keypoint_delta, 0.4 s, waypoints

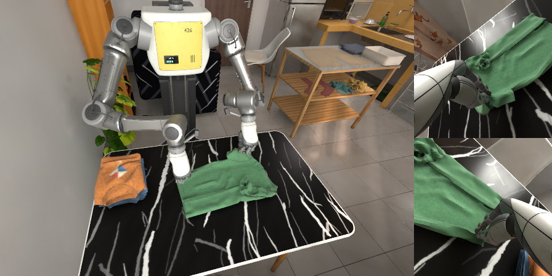R -72 681 506, -10 95 31, 28 32 -90, 0, tips 18 47 134, 27 56 136, 2 52 134, -12 50 131. L 185 634 626, -7 97 22, -29 -23 93, 0, tips 17 -44 135, 27 -55 136, 7 -54 136, -11 -51 132. Base. Camera 1461, 3 67 74, 100 -4 0

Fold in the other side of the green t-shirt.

R502502488497495511497497512t507544472i490471485m503490494r500501500 L510497461497494517497497518t507454473i490528485m498515491r500500500 B500500500
